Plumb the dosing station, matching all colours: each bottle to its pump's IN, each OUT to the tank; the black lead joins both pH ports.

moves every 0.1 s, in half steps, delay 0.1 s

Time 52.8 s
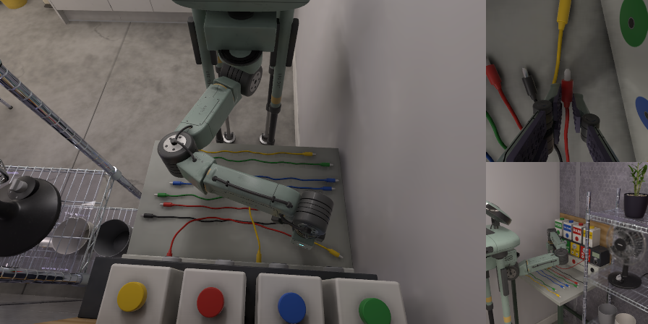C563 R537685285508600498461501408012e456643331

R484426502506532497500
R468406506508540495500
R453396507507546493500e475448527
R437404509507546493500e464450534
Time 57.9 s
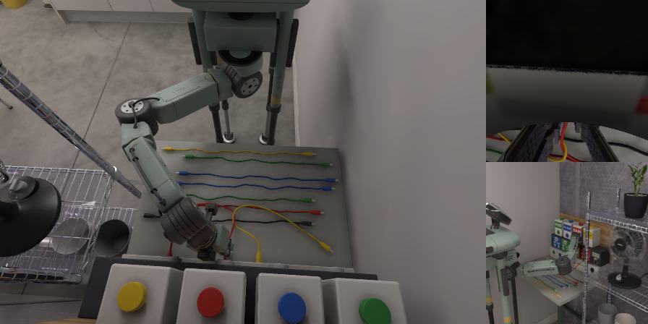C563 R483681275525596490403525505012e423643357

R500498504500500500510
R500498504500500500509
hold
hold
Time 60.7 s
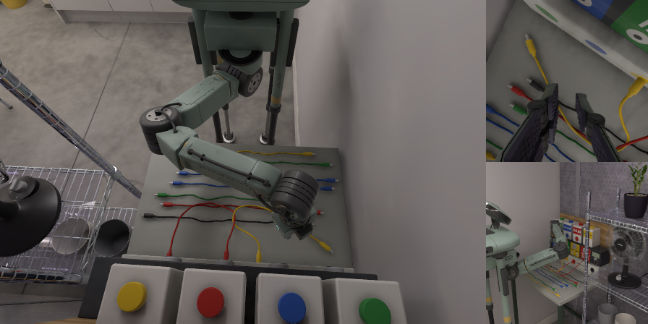C563 R529667286513599495414509449022e448629339

R578524493494476505500
R582526493494476505500e565504467
R570522492494480505500e556500476
R556518494494484503500e546502481
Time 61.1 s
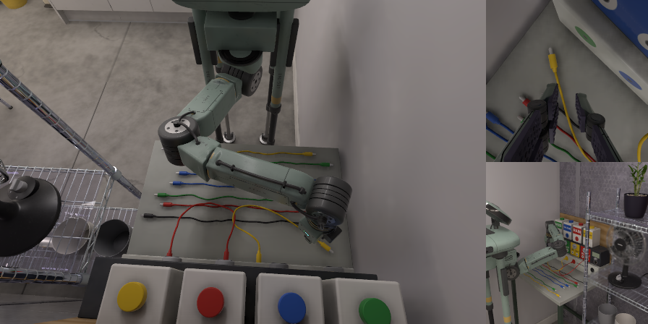C563 R545672284511599494423505436022e459630332

R548518495496486500500e538506484
R545524489496484502500
R544530483494482503500
R530532483496488500500
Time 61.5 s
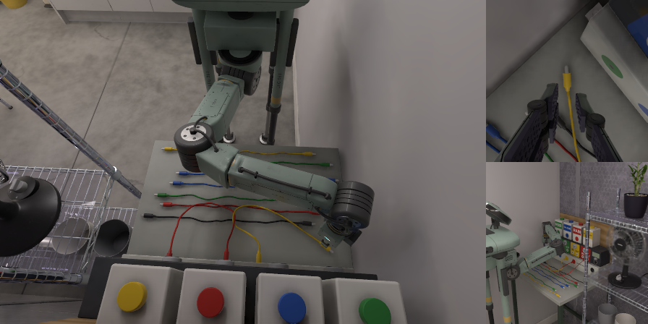C563 R555677282510599493432501427022e469631328

R510526485498494500500
R501514490
R500504496
hold
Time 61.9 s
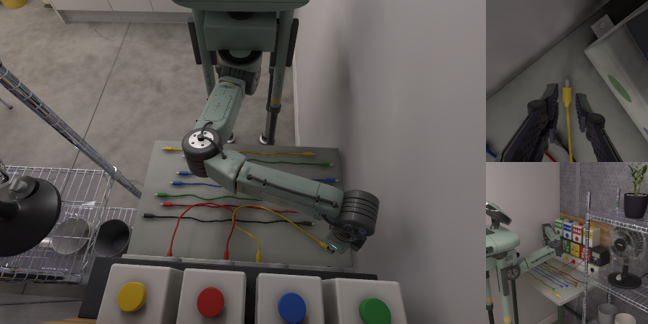C563 R558681280509599492435500424022e473635326

hold
R487520509
R478540519
R478548519500498498500e464518506
R487544511
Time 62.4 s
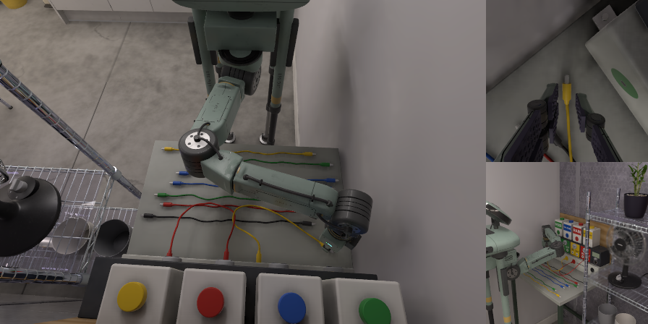C563 R555686282510599491435500424022e468638327

R494536505
R498528502
R498516500
R500504500
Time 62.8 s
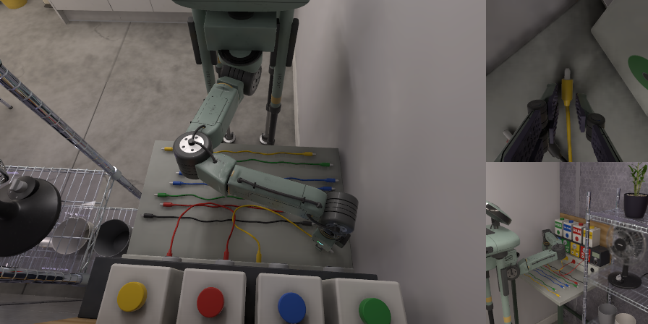C563 R554693283510599491436500424022e466640327

hold
R500502500500500500479
hold
hold
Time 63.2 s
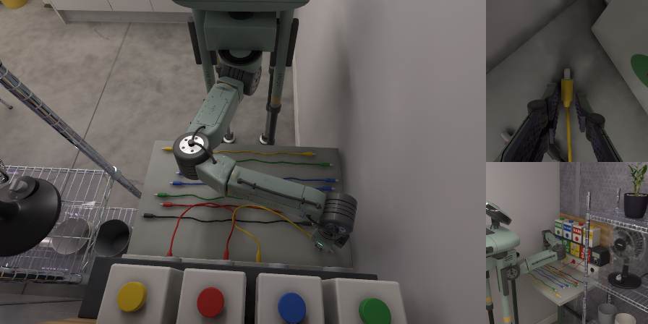C563 R554694283510599491436500424020e466641327

hold
hold
R500500500
hold
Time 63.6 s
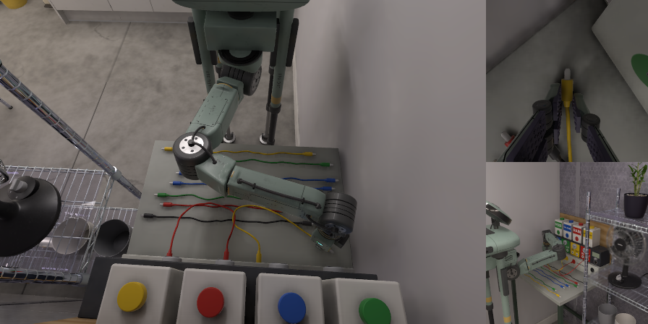C563 R554694283510599491435500424013e466641327

hold
hold
hold
R500474500500502500500
